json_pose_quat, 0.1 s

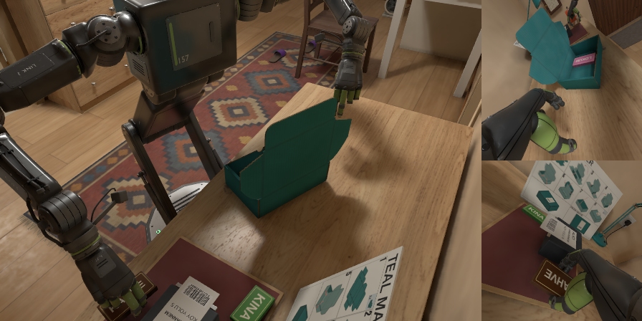R 479 -449 61, 1 0 -100, 99 15 1, 51, tips 15 12 124, 24 78 125, 6 78 126, -10 42 56, -22 41 51. L 370 324 137, 1 -1 -100, -58 82 -1, 69, tips 15 -5 125, 24 -89 126, 7 -89 126, -10 -40 65, -21 -39 59. Base. Camera 919 -485 752, -59 46 -67, 63 78 -3
{"right": {"position": [0.479, -0.449, 0.061], "rotation": [0.004, 0.653, 0.757, 0.002], "gripper": 0.051, "thumb": [0.015, 0.012, 0.124], "index": [0.024, 0.078, 0.125], "middle": [0.006, 0.078, 0.126], "ring": [-0.010, 0.042, 0.056], "little": [-0.022, 0.041, 0.051]}, "left": {"position": [0.370, 0.324, 0.137], "rotation": [0.003, -0.302, 0.953, -0.004], "gripper": 0.069, "thumb": [0.015, -0.005, 0.125], "index": [0.024, -0.089, 0.126], "middle": [0.007, -0.089, 0.126], "ring": [-0.010, -0.040, 0.065], "little": [-0.021, -0.039, 0.059]}, "base": [0.000, 0.000, 0.000]}

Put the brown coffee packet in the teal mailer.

{"right": {"position": [0.472, -0.437, 0.111], "rotation": [0.003, 0.645, 0.764, 0.002], "gripper": 0.036, "thumb": [0.016, 0.024, 0.123], "index": [0.023, 0.072, 0.125], "middle": [0.006, 0.072, 0.124], "ring": [-0.011, 0.042, 0.057], "little": [-0.021, 0.041, 0.051]}, "left": {"thumb": [0.016, -0.005, 0.125], "index": [0.024, -0.088, 0.126], "middle": [0.006, -0.089, 0.126], "ring": [-0.010, -0.040, 0.066], "little": [-0.021, -0.040, 0.059]}}
